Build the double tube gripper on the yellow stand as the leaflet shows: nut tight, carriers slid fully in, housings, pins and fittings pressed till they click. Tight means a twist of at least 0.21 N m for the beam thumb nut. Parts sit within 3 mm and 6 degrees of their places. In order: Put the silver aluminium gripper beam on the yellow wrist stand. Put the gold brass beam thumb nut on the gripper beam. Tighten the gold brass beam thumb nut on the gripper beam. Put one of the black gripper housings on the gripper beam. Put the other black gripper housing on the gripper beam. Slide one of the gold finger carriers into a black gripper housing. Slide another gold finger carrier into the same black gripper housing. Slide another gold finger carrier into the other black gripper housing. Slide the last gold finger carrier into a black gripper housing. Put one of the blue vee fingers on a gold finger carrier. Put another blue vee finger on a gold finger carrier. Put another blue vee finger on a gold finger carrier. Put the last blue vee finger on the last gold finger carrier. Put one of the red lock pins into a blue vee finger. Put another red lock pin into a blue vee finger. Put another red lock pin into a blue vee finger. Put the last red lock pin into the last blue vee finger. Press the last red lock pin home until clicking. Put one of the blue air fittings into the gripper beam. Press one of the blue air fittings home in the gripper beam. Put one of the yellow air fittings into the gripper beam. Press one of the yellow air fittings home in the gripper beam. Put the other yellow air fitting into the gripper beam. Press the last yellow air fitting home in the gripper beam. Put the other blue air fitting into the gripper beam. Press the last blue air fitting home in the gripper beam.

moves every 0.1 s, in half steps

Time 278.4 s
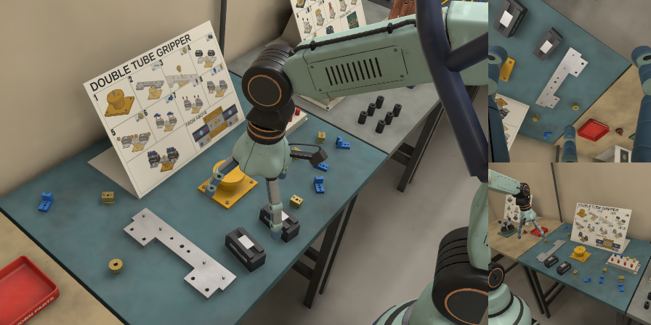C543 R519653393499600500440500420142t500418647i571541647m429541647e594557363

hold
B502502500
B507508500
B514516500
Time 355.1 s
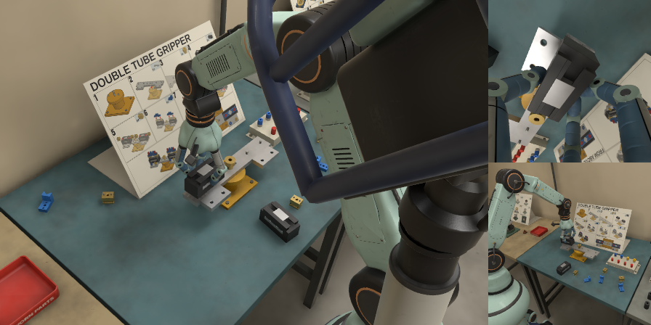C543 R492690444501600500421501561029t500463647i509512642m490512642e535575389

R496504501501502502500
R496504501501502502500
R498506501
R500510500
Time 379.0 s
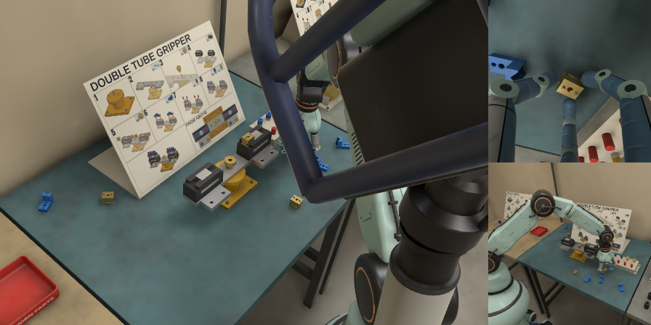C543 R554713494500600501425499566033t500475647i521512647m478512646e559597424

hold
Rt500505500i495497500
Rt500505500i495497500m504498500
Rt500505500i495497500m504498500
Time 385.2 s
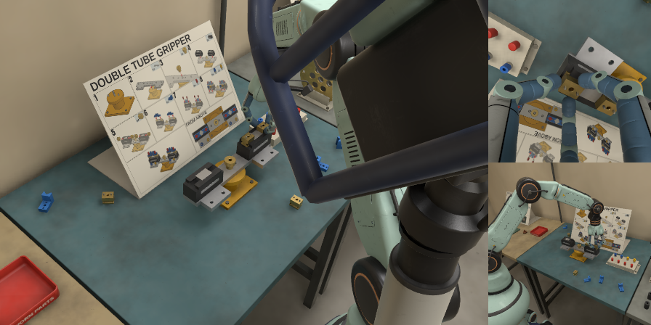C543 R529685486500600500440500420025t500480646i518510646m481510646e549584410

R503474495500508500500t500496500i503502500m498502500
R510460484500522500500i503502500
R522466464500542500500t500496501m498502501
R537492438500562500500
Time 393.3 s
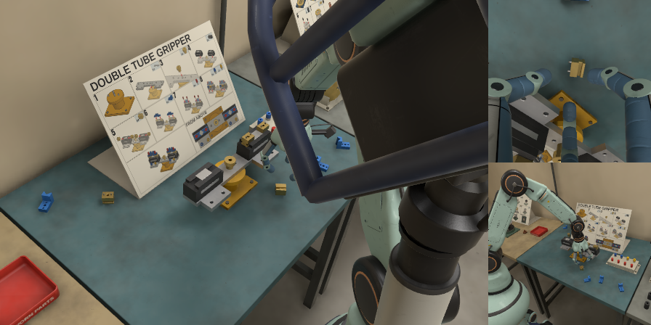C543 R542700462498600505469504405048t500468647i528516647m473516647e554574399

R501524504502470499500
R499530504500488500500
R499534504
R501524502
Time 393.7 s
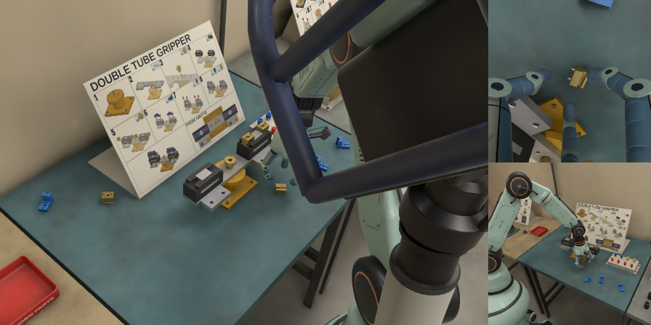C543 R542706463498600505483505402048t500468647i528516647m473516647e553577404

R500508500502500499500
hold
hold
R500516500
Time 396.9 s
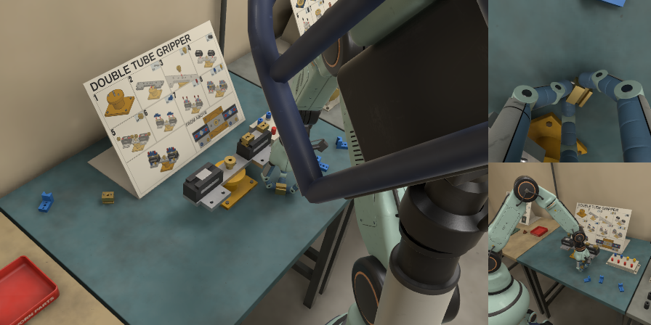C543 R543715463498600505483505402015t500495645i519510646m481509646e551582409

R500494500
R500488500
R500482500
R500478500m508498497
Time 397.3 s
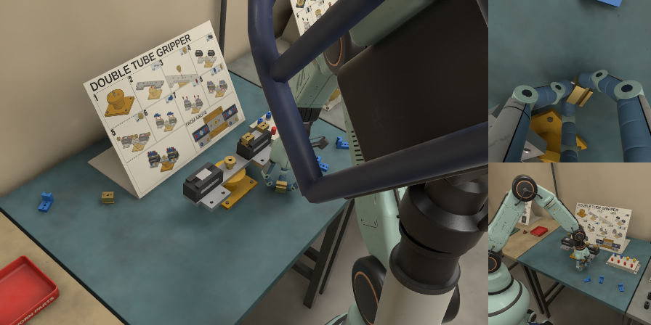C543 R543712463498600506483505402015t500495645i519510646m481509646e552581407

R500474500
R502478499
R500486500
hold
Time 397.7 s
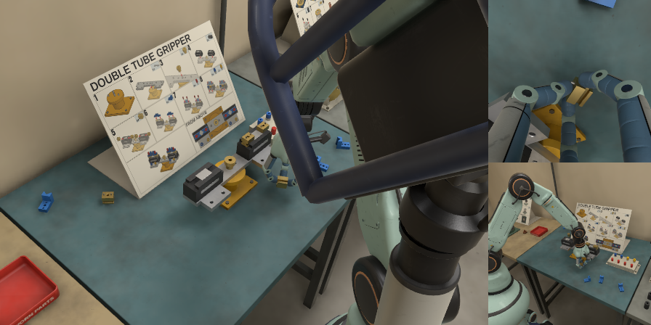C543 R543708463498600506483505402015t500495645i519510646m481509646e552578405

hold
hold
hold
R500484500493506492500
R498466501486512481500
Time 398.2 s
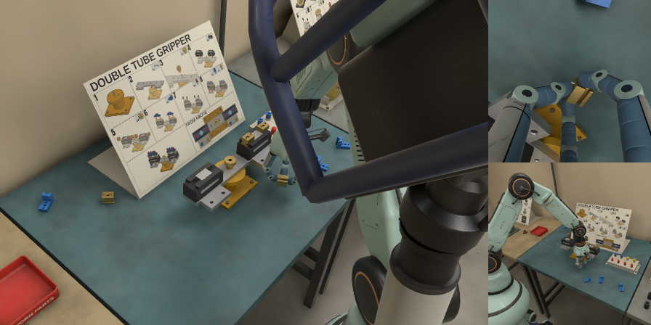C543 R543706463502600502481502402015t500495645i519510646m481509646e552578405

R496454499480520469500
R497450499480526458500m509499497
R499448496487526447500
R498452494498524442500
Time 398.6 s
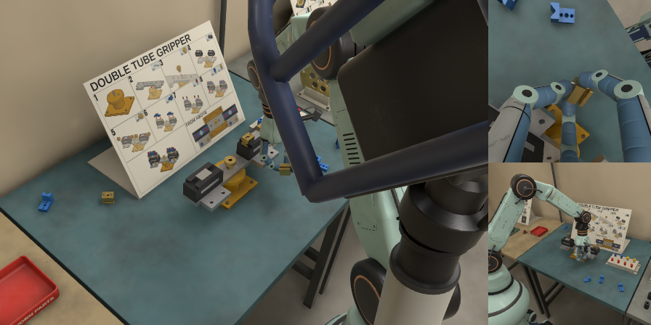C543 R543696462527596489465499406015t500495645i519509646m481509646e546580405

R498456492510518440500
R498460488519514441500
R501476485527508452500
R505494482530502461500
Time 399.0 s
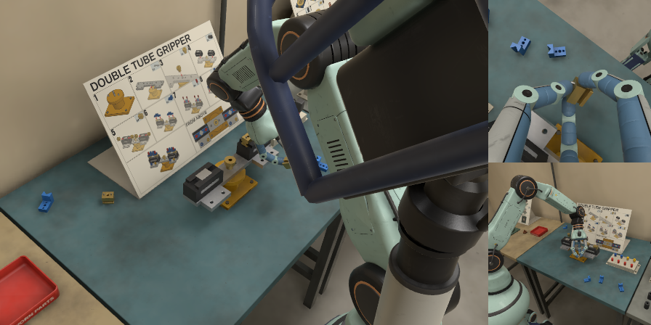C543 R544688459564577498461531413015t500495645i519509646m481509646e537583403

R503516482538496467500
R501532485549490470500
R500540487556484478500i490497496
R501542489559480487500
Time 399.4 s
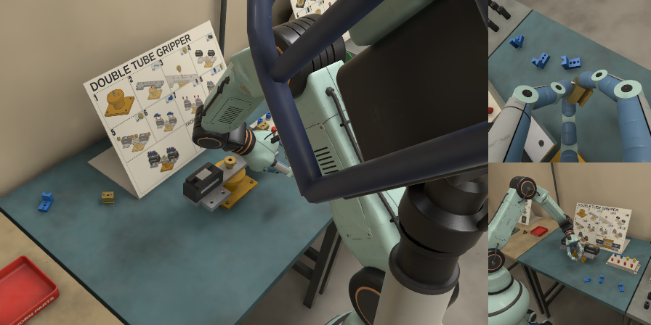C543 R545694457576558529476566429015t500496645i519509646m481509646e529586400

R504542492558478498500
R504540492554474506500
R502542493551472515500m509498496
R501542496545472521500i490498496
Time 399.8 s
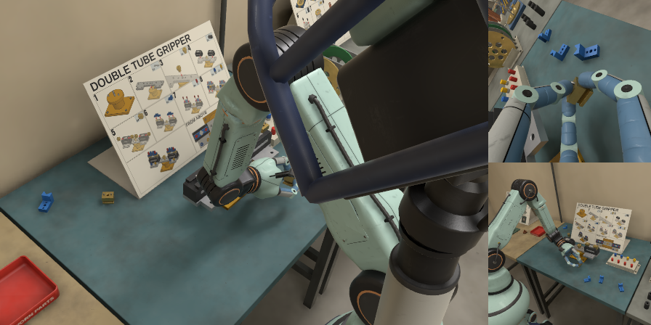C543 R545703457564545562481588456015t500496645i519510646m481509646e522591399

R501538497534478521500
R501530497522484516500m508498497
R501516497511492509500
Rm509498497
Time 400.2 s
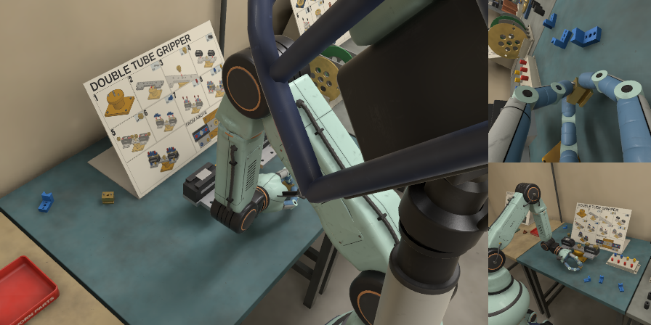C543 R545708456553540574477591467015t500496644i519510646m481509646e518596401

Ri491497496
hold
hold
R500504500t500501499
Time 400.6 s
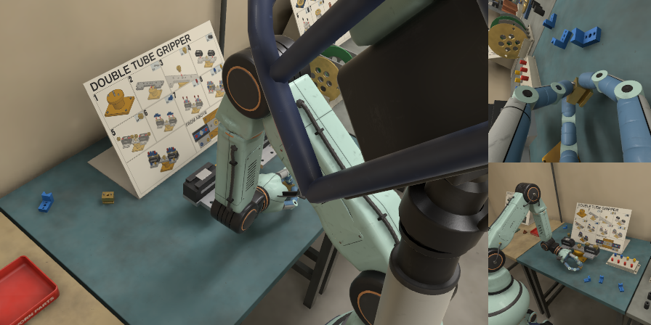C543 R545708456554541574476591467015t500496644i519510646m481509646e518596401

R500508500500498500500
R501510502
R501510502
R500510500
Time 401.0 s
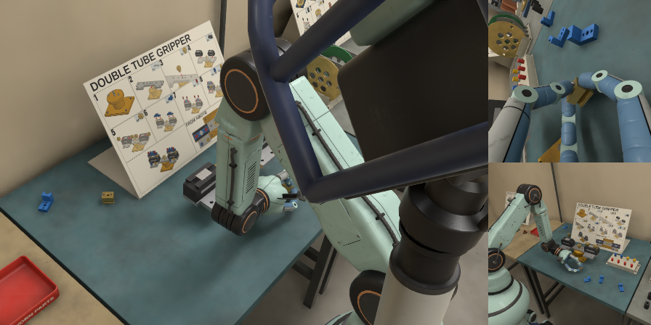C543 R545710457553541575477591467015t500496644i519510646m481509646e517598402

R500510500t500501500
R500510500
R500510500
R498512501499500503500
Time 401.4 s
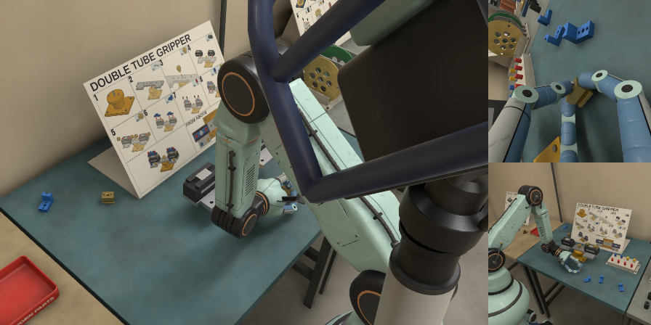C543 R545713457553541574477591467015t500495645i519510646m481508646e516600403

R500500500500500500500
Rm509501497
R500498500500500500500
Rm509500497
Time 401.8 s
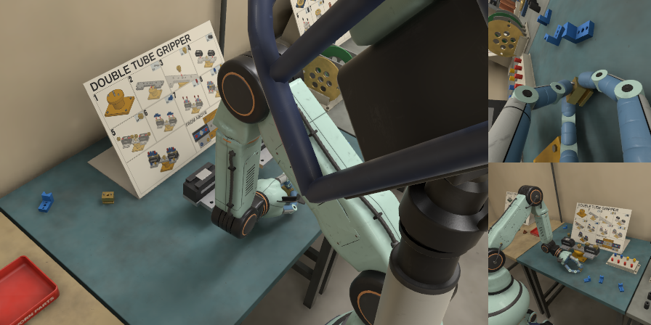C543 R545713457553541574477591467015t500495645i519509646m482509646e516600403

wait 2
Ri491498497m508499497
Ri496499499m504500499
Rt500499500i501500500m499500500
Rt500497500i502501500m498501500
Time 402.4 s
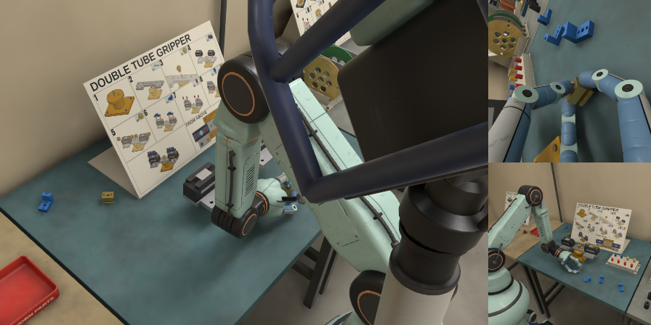C543 R545712456553541574476591467017t500495645i520510646m481509646e516600403

Rt500495500i503502500m496502500
Rt500481501i510507500m490507500
Rt500478501i512508500m488508500
Rt500482501i507505500m494505500
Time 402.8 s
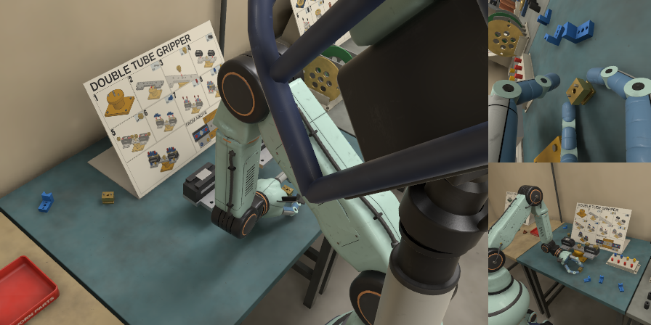C543 R545712456553541574476591467045t500475646i530516647m471516646e516600403

Rt500491501i499501500m500501500
Ri496499500
Rt500498500
hold
Rt500499500
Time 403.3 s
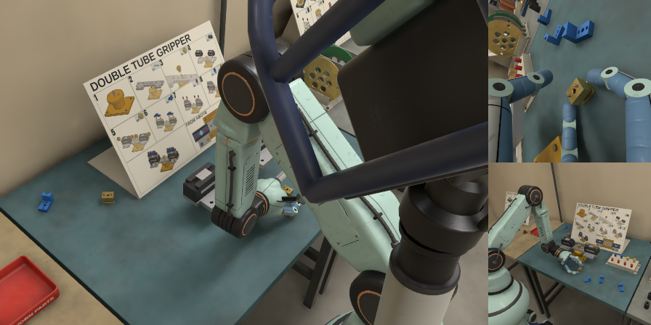C543 R545712456553541574476591467047t500469646i527516646m472515646e516600403

R498496501
R497492497
R496484493
R492474488
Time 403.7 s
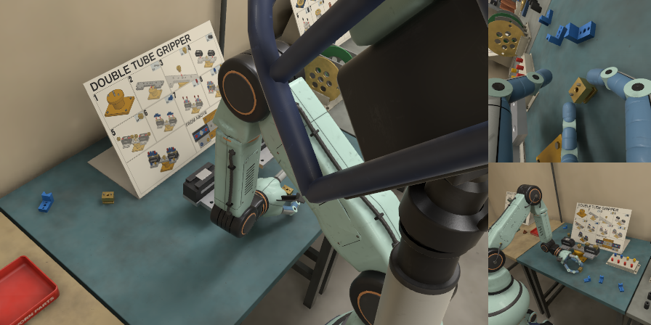C543 R545711456553541575476591467047t500469647i527516646m473515646e517598402

R489466485
R488460483
R492468488
R496484495
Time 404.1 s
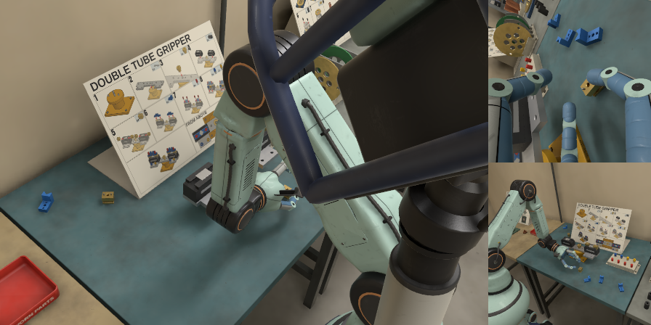C543 R542703453553541575476591467047t500469647i527516646m473515646e519591396

hold
hold
Rt500501500
R500496500498508501500t500505500i496498500m504498500
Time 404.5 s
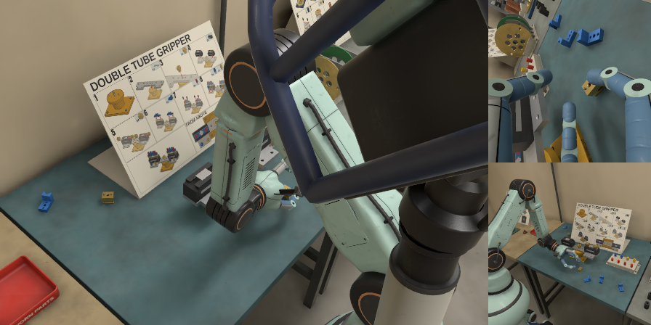C543 R542703452553541574476591467046t500469647i527516646m473515646e519591396

R500488500494518502500
R499482503490530503500t500505500i496498500
R499480504489538504500t500501500i499500500m501500500
R497480505487542506500t500504499i496497499m504498499
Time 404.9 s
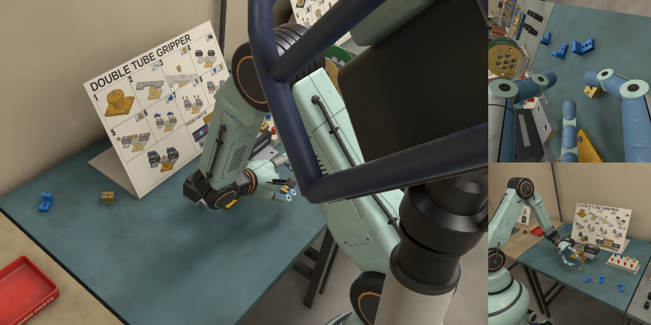C543 R542699453567547557466588467037t500474647i523514646m476514646e521588395

R499482504488544508500t500501500i499499500m502499500
R499482504487546512500t500503499i496498499m503498499
R499482504488544516500t500499501i500500501m500500501
R502482506490546520500
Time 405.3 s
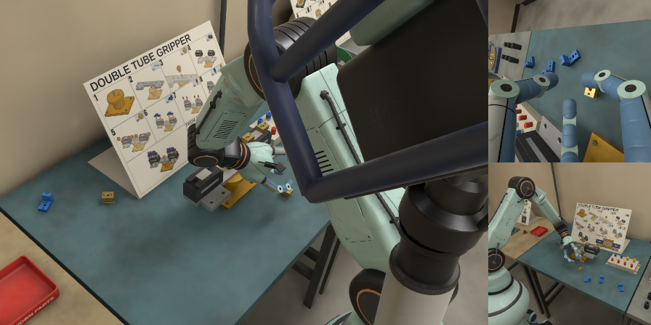C543 R542695453576559528447581474033t500476646i521512646m478512646e525586397

R504484507490546522500
R506490511493544525500
R510496512495546529500
R511504509498546532500
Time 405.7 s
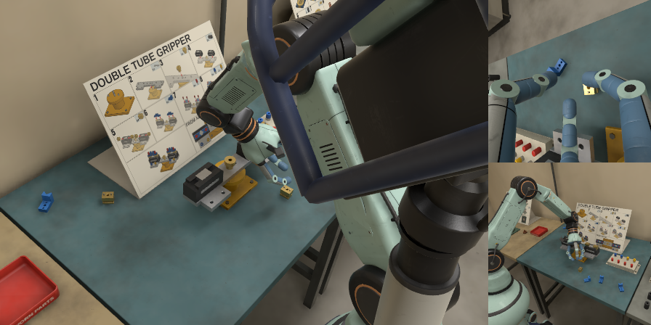C543 R544694454567574499426567492034t500475647i522513647m478513647e532585402

R509512508501546535500
R508516506504544539500
R508518506510544543500
R510520505515544546500
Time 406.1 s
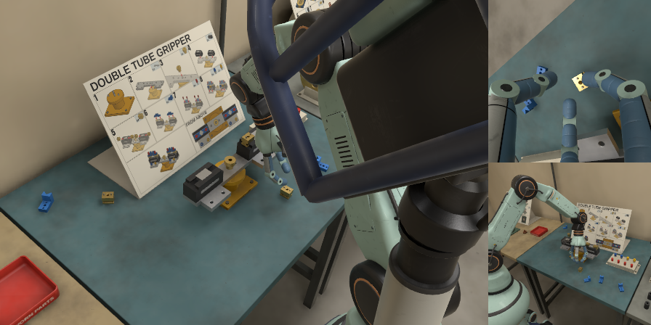C543 R545697455544589486413546518034t500475647i522512647m478513647e542582405

R509520503518542545500
R507524502524540543500
R506526500525536540500
R506522498520528531500
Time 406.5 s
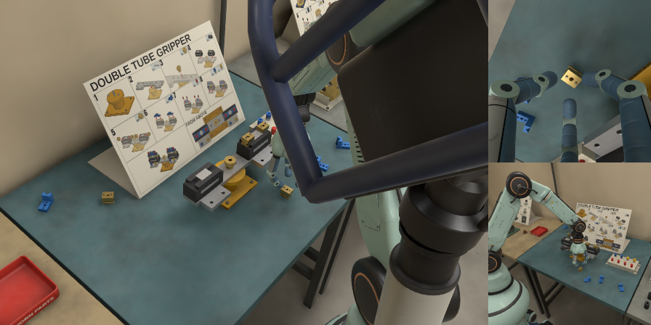C543 R545703456510599493414512549034t500475647i522512647m478513647e551577402

R504516499515520520500
R500510500510510512500
hold
R500500500500500500500
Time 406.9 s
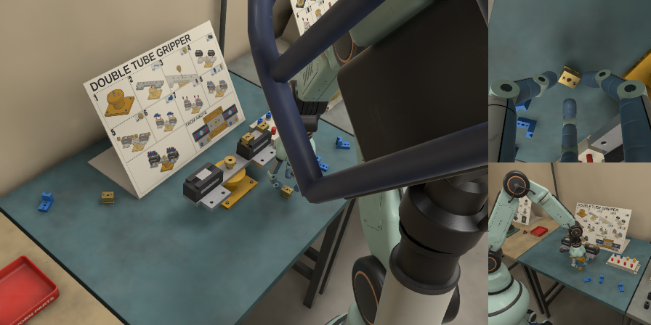C543 R545705456500600500418499557034t500475647i522512647m478513647e554575401

R500500500
hold
hold
hold
R502516506
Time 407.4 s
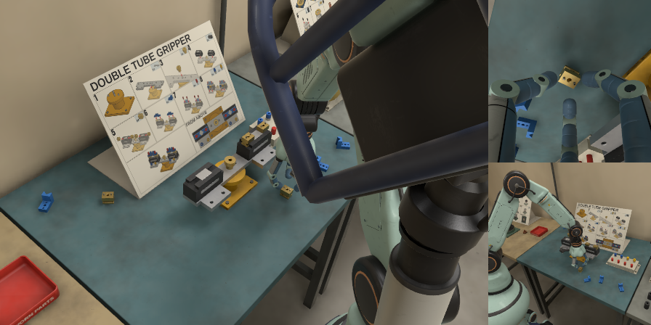C543 R545705456500600500418500557034t500475647i522512647m478513647e553575401

R503530510500498500500
R502536508
R501532502
R500520500
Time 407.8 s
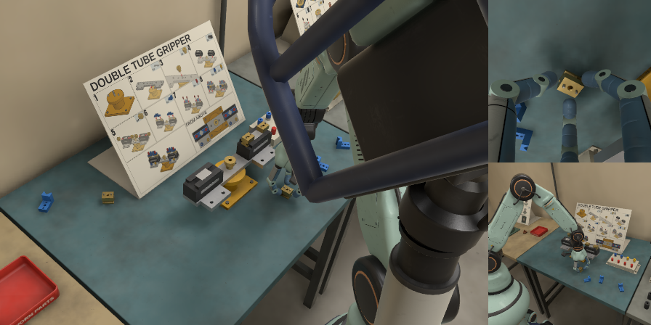C543 R546713457500600500418500557034t500475647i522512647m478513647e553579406

R500506500
hold
Rt500506500i495497500m504497500
hold
Rt500506500i495497500m505497500
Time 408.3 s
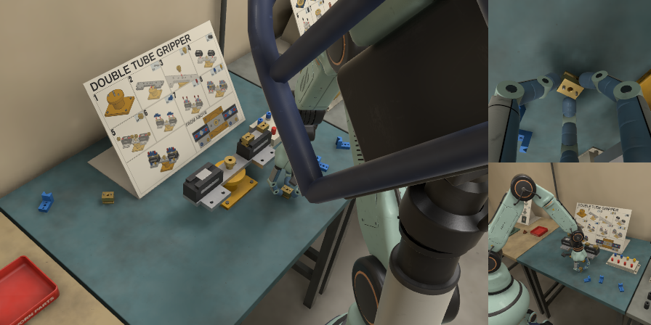C543 R546713457500600500418500557026t500480647i518510647m481511647e553580406

Rt500506500i495497500m505498500
Rt500506500i494497500m505498500
Rt500502499i497498499m502499499
Rt500504498i493496496m506497497
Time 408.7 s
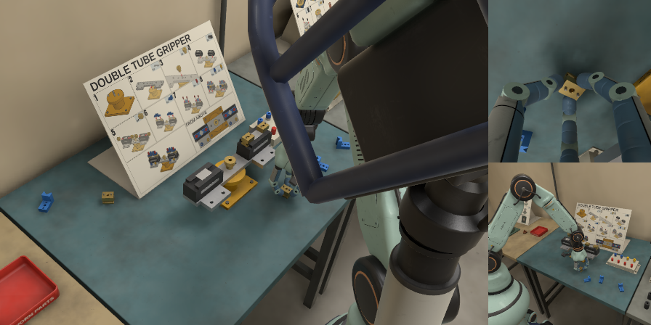C543 R546713457500600500418500557020t500483647i516509648m483510647e553580406

Rt500507496i489494493m510494494
Rt500509496i487494493m512494494
Rt500508496i488495494
hold
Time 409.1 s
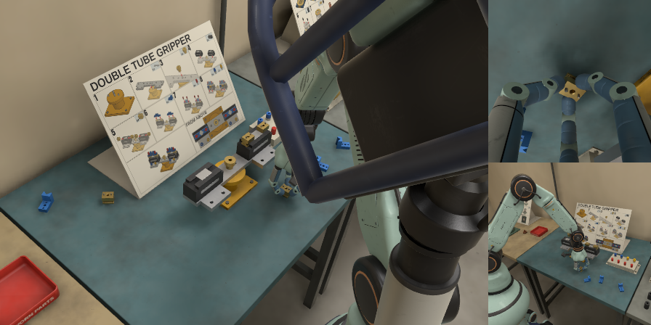C543 R546713457500600500418500557017t500486646i515508647m484508646e553580406

Rt500506497
Rm512496494
hold
R500490500
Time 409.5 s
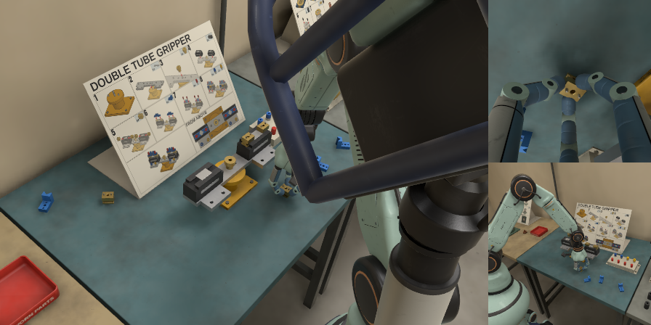C543 R546713457500600500418500557017t500486646i515508647m484508646e553580406

R499478498500496500500
R493458498500482500500
R483438499500464500500
R461428498500442500500i487496494m512497495
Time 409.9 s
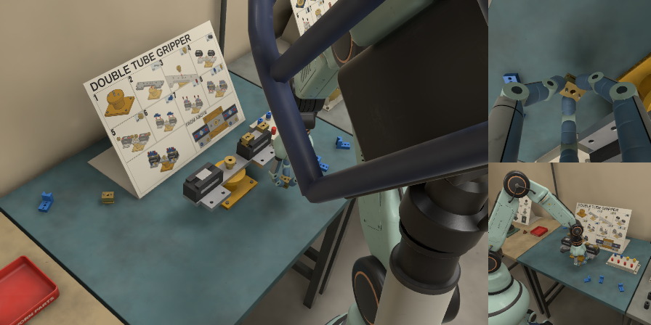C543 R543702457500600500408500540017t500486646i515508647m484508646e553575401

R442426495498422501500
R431434495498414501500
R425444495498410501500
R420454494499408503500
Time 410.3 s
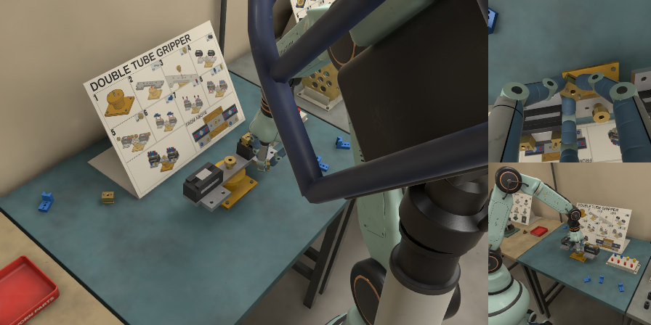C543 R528688456500600500403500475017t500486646i515508647m484508646e550571393

R417462495501410502500
R412468494501416502500
R412476493498426501500
R429492495498446501500t500504498i487496494m513498495
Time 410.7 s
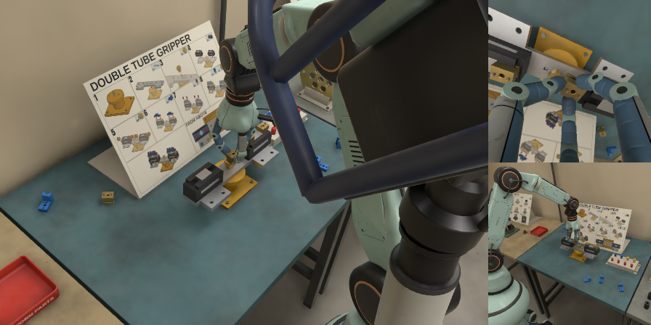C543 R509682454501600499434500425017t500486646i515508647m484508646e544571390

R453508496501468502500
R479508498501486502500
R494502500
hold
R500500500
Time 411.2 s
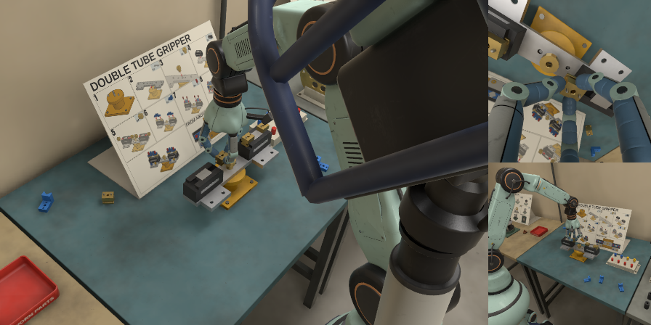C543 R504684454500600500442500418017t500486646i515508647m484509646e542573391

hold
R498502501498502501500
R496506499498504501500i486497493m513497494
R496508499500504500500
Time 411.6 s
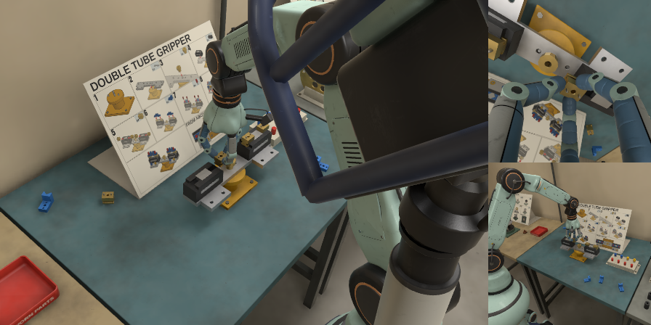C543 R504685454500600499441499420017t500486646i515509647m484509646e541573392

R496508499500504500500t500503498
R497506499
R497506499t500503499
R497504497
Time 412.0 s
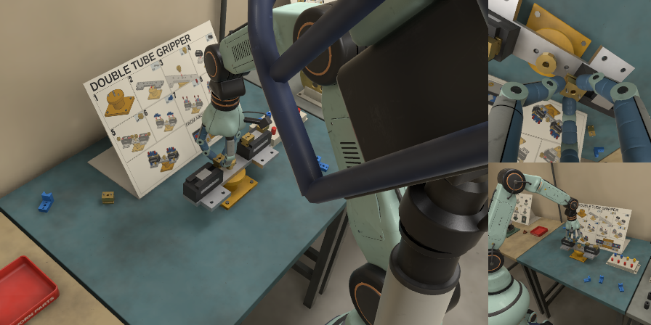C543 R503686454500600499439499420017t500486645i515509646m484509646e541574393

R494502494
R493500492m513498495
R493500492
R493500490
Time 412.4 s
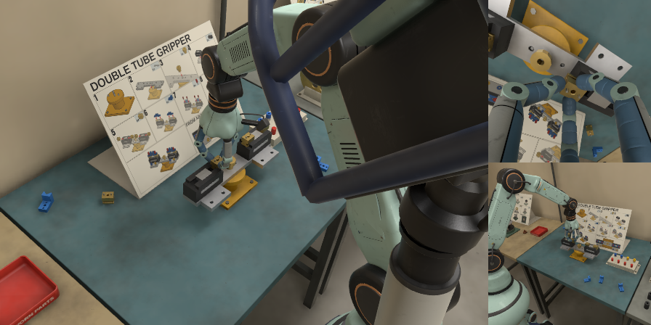C543 R502686452500600499439499420017t500486646i515509646m484509646e540574392

R493500490t500503499
R493500492
R493500492m514498494
R493500492
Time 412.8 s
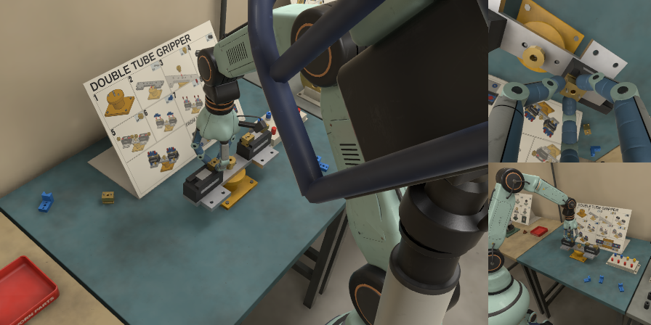C543 R500686450500600499439499420017t500486646i515509646m484509646e540574391

R493500492
R493500492
R493500492t500502499
hold
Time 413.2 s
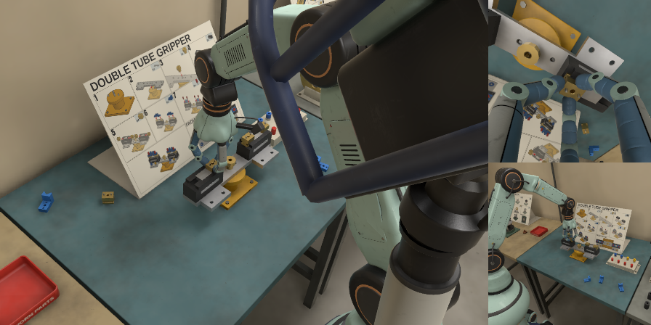C543 R499686449500600499439499420017t500485646i515508646m484508646e539573390

hold
Ri486498494
hold
Rt500503499i490498496m510498496
R499500498t500501500i496499499m503500499
R500498500t500499500i501501500m499501500
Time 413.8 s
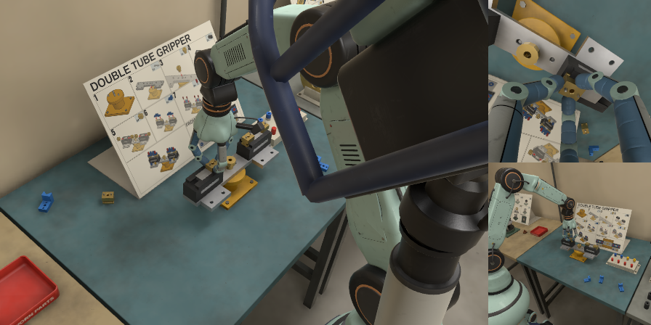C543 R499686449500600499439499420019t500484647i516507646m483508646e539573390

Rt500497500i503502500m497502500
R500496500t500495500i504503500m496503500
R500490500
R496484501500502500500t500494500i503503500m496503500
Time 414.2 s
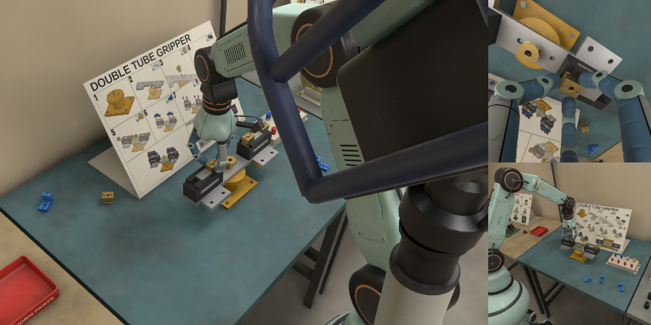C543 R499685449500600499439499420027t500480647i519510646m480510646e540573390

R479478498500506500500m499502500
R453476496500512500500i502502500
R421478496500520500500
R395484494500530500500m500501501
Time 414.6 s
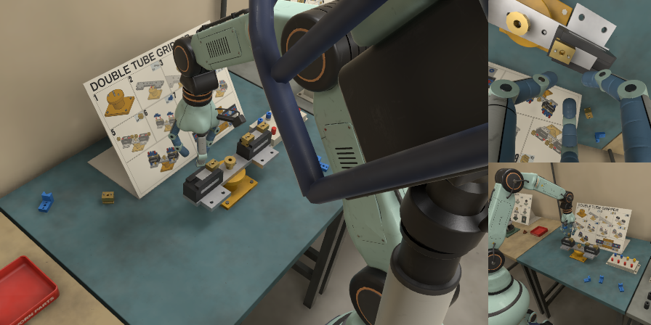C543 R486680448499600499430499428033t500475647i522512647m479512646e536574389

R382494492502536499500
R380502492502540499500
R380514492500546500500
R382526492500546500500
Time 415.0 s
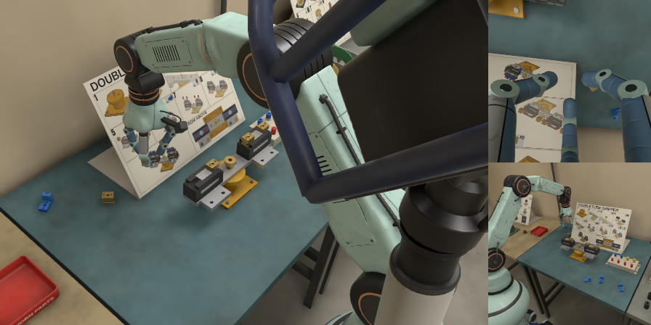C543 R460681446501600499411500454034t500475647i522512647m479513647e523585392

R388542492501544502500
R397558493501542502500
R418578495503538501500
R442590495503532501500
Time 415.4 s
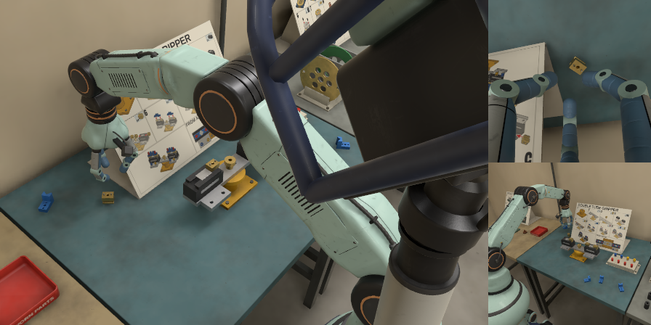C543 R442692444501600500402501479034t500475647i522512647m479513647e508603396

R468578498501522502500
R488556502501512502500
R497528503
R500510500501502502500
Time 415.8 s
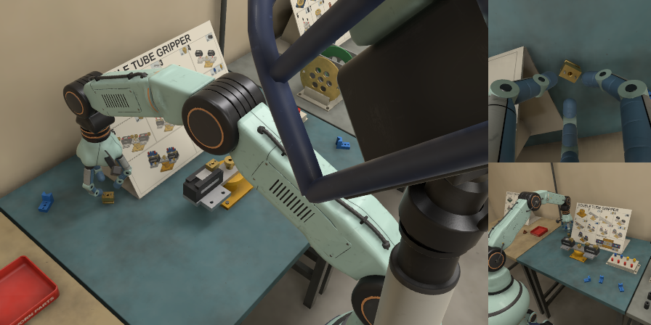C543 R437705444500600500400500490034t500475647i522512647m479513647e504612397

hold
hold
R504516499500496500500
R505532496500494500500
